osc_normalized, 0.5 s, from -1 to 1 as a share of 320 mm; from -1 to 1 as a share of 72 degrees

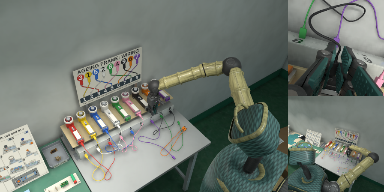R 786 -265 143, 0 2 -100, 20 98 2, 12. Camera -10 711 1464, 49 -54 -68, -73 -69 2

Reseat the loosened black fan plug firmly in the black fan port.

[0.033, -0.005, 0.001, 0.000, 0.000, 0.000, 0.99]
